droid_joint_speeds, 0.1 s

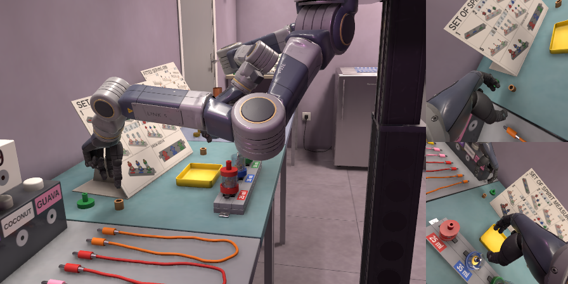R joints -2 72 -93 111 34 -97 93, 342 95 153, 0 0 -100, 96 28 0, 53, tips 15 13 124, 24 80 125, 6 81 125, -10 40 66, -22 39 59. L joints 61 60 -72 72 81 -67 -43, 558 320 106, -1 0 -100, -73 68 0, 56, tips 14 -11 124, 24 -82 125, 6 -82 125, -10 -40 66, -22 -39 60. Torso joints 658. Base. Camera 98 1115 447, 24 -93 -28, -97 -24 -4

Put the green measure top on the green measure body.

[1.14, 0.18, -0.31, 0.52, 0.08, 0.70, -0.73, 0.45, 0.000, 0.000, 0.000, 0.000, 0.000, 0.000, 0.000, 0.000, 0.000, 0.000, 0.000, 0.000, 0.000, 0.000, 0.000, -0.72, 0.09, 0.06, -0.71, -0.20, 0.48, 0.41, 0.42, 0.000, 0.000, 0.000, 0.000, 0.000, 0.000, 0.000, 0.000, 0.000, 0.000, 0.000, 0.000, 0.000, 0.000, 0.000, 0.024, 0.000, 0.000, 0.00]
